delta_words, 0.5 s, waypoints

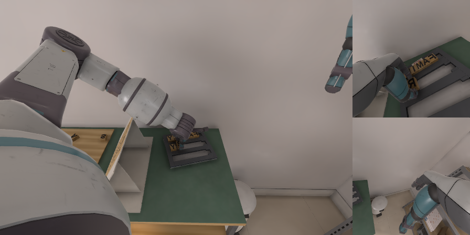R 325 119 302, 0 100 0, 75 0 66, 119, tips 21 -14 152, 30 130 154, 6 130 155. L 16 621 601, -1 100 3, 24 3 -97, 20, tips 22 -29 153, 22 -85 155, 9 -56 79. Base. Camera 1493, 0 60 80, 100 0 0

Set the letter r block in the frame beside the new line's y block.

R left 1 tipaway 0t500500500m500500500 L left 6 down 8 open 1t500501500i500499500m500500500 B500500500
